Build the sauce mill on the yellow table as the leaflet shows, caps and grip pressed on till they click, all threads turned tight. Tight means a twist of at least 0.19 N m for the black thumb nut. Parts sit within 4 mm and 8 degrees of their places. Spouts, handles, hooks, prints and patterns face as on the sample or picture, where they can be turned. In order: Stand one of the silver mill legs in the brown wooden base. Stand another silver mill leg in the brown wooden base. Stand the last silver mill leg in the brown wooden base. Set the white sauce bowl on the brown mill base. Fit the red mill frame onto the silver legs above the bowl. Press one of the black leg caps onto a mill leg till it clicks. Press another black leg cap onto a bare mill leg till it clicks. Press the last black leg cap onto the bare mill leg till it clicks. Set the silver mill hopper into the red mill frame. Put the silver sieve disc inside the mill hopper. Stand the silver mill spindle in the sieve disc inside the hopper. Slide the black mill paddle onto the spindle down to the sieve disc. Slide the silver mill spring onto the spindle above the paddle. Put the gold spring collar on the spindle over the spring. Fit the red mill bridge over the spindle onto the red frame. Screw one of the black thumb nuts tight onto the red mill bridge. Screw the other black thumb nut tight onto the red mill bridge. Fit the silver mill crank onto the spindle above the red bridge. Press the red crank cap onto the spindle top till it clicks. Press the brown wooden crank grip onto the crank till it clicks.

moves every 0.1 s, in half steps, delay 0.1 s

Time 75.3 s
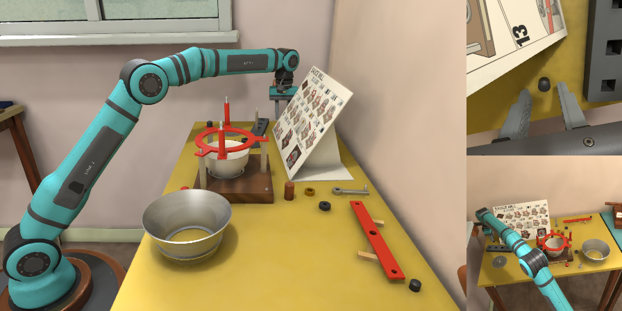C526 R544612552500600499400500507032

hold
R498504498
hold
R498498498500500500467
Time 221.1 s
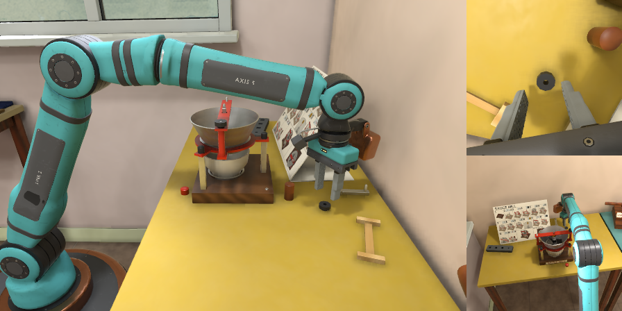C526 R550604403500600500452500588043

R498546504
R500560504
R499554502
R497536501
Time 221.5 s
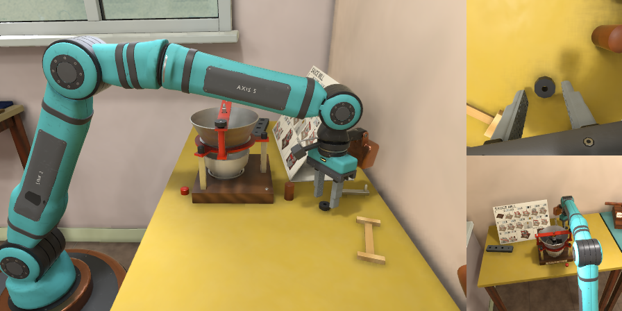C526 R551612404500600500453500588043

hold
hold
hold
hold
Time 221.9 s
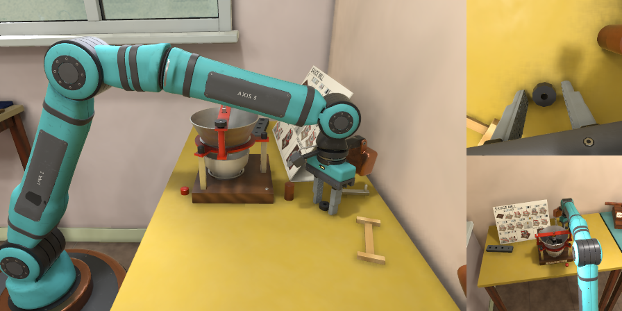C526 R550614404500600500453500588043

R498496499500500500497
hold
R498496499500500500497
hold
R498498499500500500497
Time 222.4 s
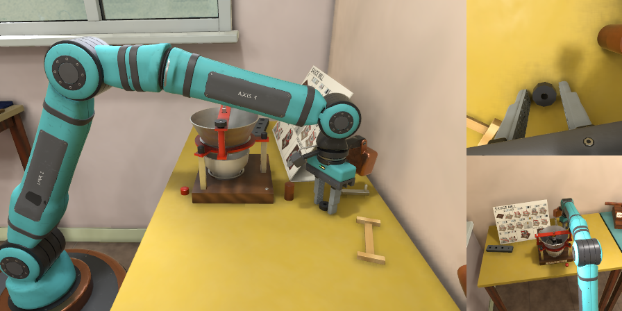C526 R550614404500600500453500588037

hold
R497496501500500500497
R497496501
R497496501500500500497
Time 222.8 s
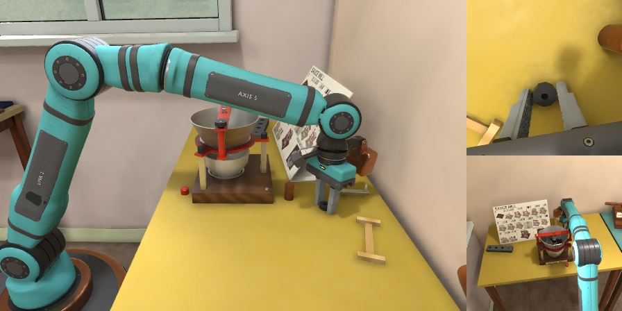C526 R550614404500600500453500588031

hold
R496498498500500500497
hold
R496496498500500500497
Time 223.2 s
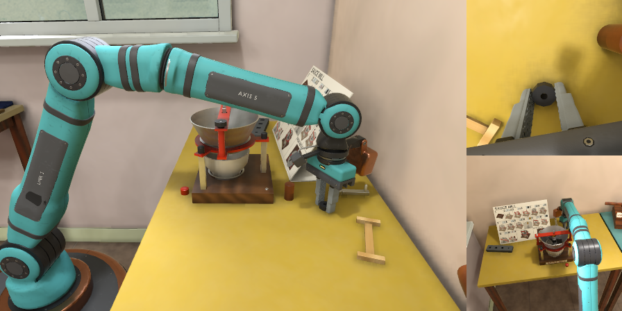C526 R550614404499600500453500588027

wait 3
R498472499
R498442499
R497402501
R497370501
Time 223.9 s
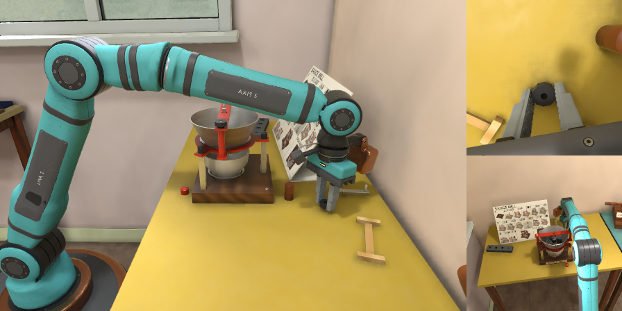C526 R550608404499600500453500588027

R496348503500498500500
R493338505500494500500
R483336516500482500500
R470340527500468500500
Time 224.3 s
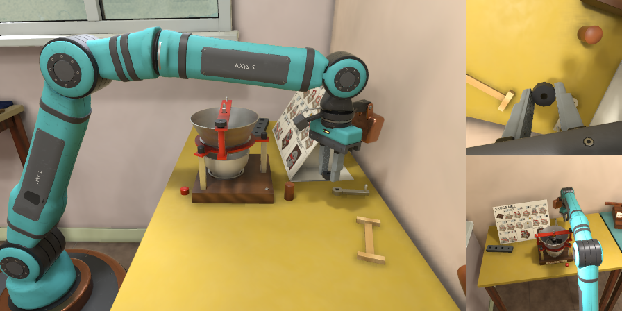C526 R550583405500600500450500587027

R452350544500450500500
R439362558500434500500
R429378569500422500500
R425394575500414500500
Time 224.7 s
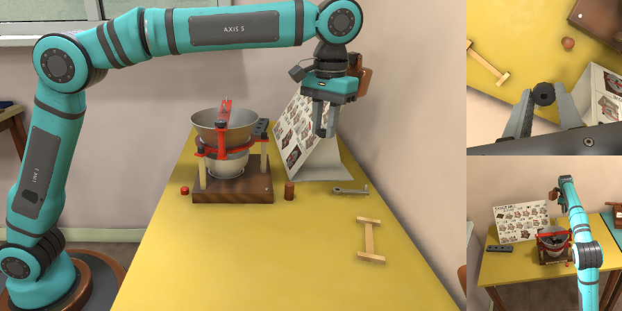C526 R542561413500600499425501566027

R423410576501412501500
R422424578501412502500
R421438577501412502500
R420454579502412499500
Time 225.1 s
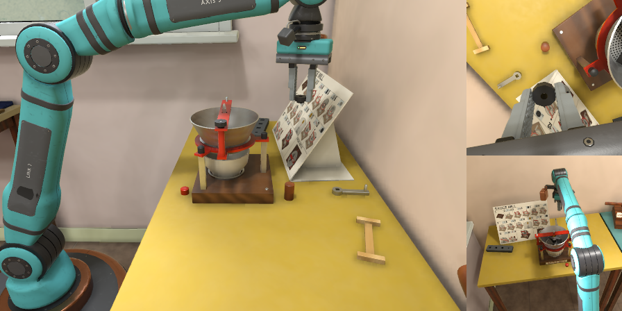C526 R530548426500600499403500523027

R419466577502412500500
R420476577500410500500
R423486577500410500500
R422494578500410500500
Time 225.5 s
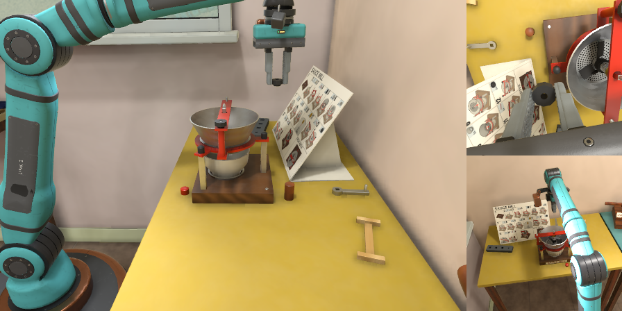C526 R517544438501600499404500473027

R422502578502412501500
R422508578500412500500
R420514579500412500500
R421518579500412500500
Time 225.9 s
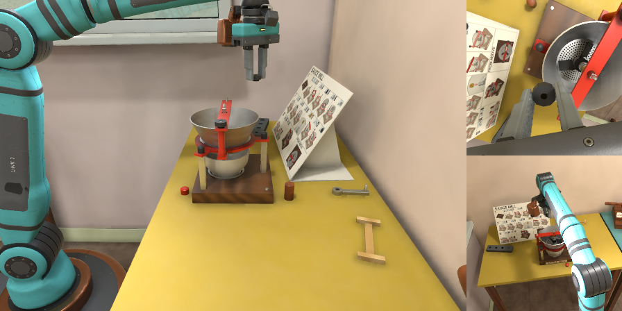C526 R507545449501600500424500435027

R422522575501414501500
R429524571501418502500
R438522560501432502500
R453516545500448500500
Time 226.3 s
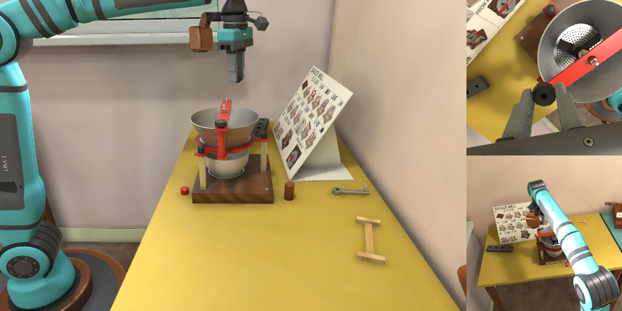C526 R494549462500600500466500406027

R470508528500468500500
R483504513
hold
hold
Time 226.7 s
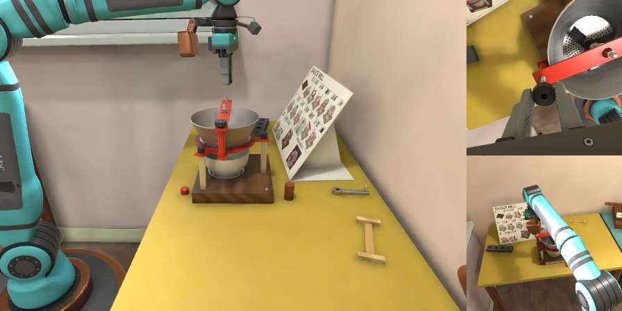C526 R491551466500600500480500402027

hold
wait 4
R496514501
R496532503
R496544503
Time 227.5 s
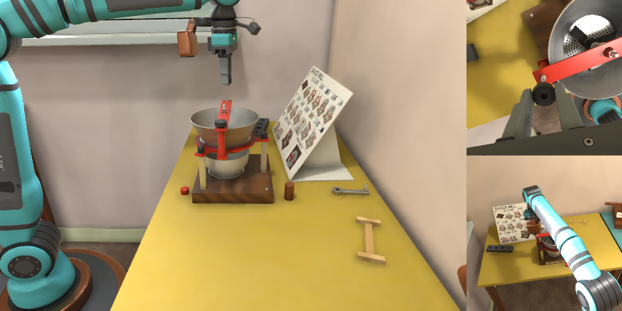C526 R491552466500600500480500402027

R496544501500498500500
R498536500500484500500
R496528501500470500500
R498522500500458500500
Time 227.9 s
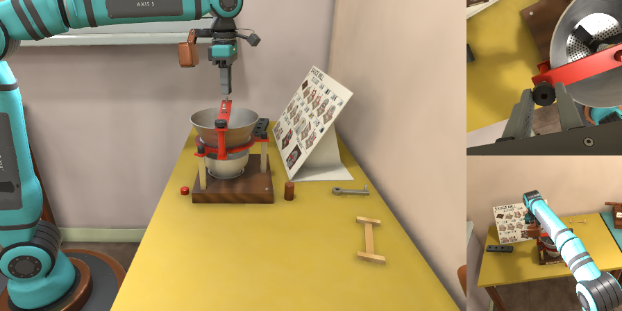C526 R491559466500600500486500401027

R498520498500456500500
R498514498500466500500
hold
R498502500
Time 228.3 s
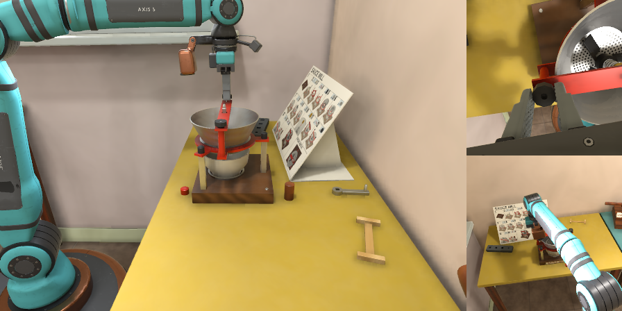C526 R490562466500600500506500400027

hold
hold
R498502500500544500500
R498502500500588500500
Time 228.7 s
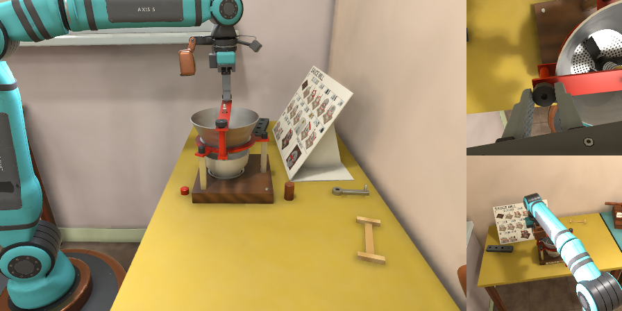C526 R490562466500600500503500400027

R496502500500624500500
R496502500500638500500
R496502499500644500500
R496502500500646500500
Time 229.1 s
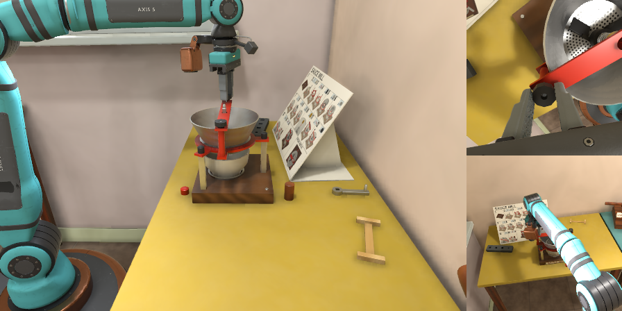C526 R490562466500600500437500422027

R497502500500646500500
R496502499500646500500
R496502500500646500500
R496502501500646500500
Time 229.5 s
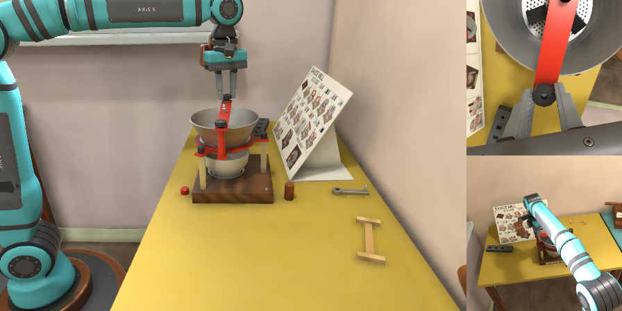C526 R490562466500600500402500481027

R496504500500646500500
R496504500500646500500
R496504501500646500500
R497504502500646500500
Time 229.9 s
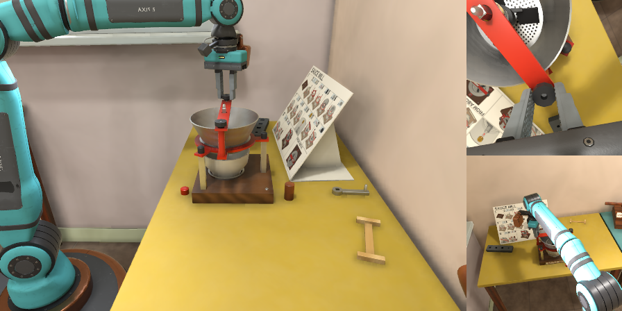C526 R490562466500600500418500557027

R496504501500646500500
R496504502500646500500
R497504501500646500500
R498504501500646500500
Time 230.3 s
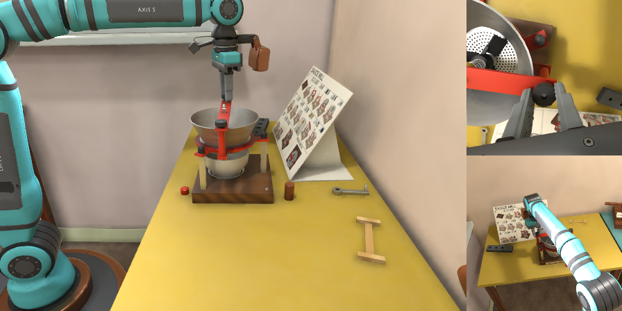C526 R490562467500600500484500599027

R498504502500646500500
R498504502500646500500
R498504501500646500500
R498504501500646500500
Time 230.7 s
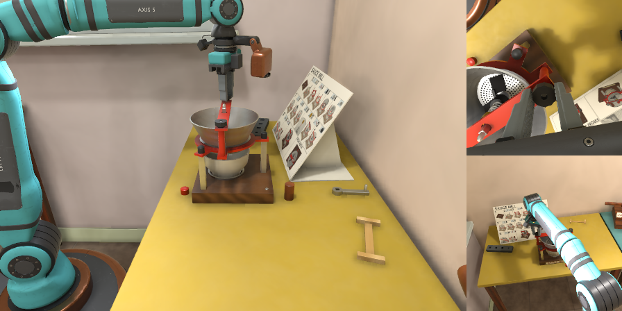C526 R490562467500600500560500580027

R497504500500646500500
R497504500500646500500
R498502499502646501500
R498502500502646500497
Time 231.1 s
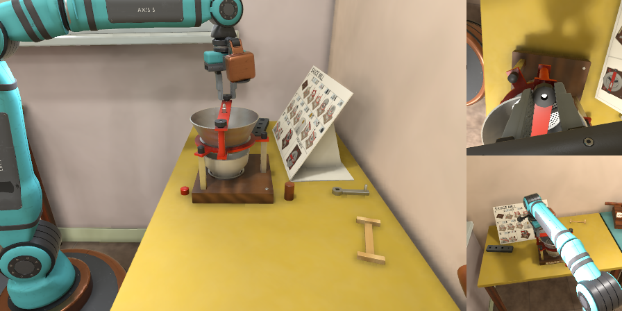C526 R490562467500600500599500513026

R498502500500646502500
R498502498500646502500
R497502499501644502500
R497502499500618500497
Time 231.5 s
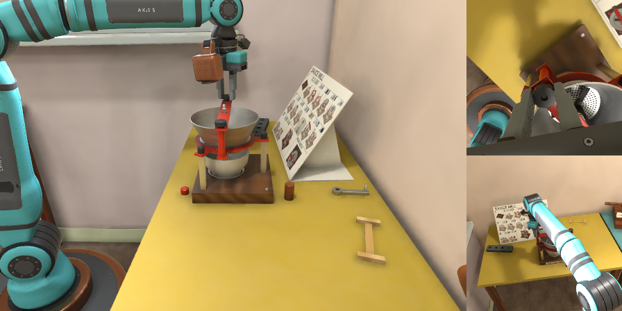C526 R491562467500600500572500430026

R497502500500574500500
R496502499500536500500
hold
hold
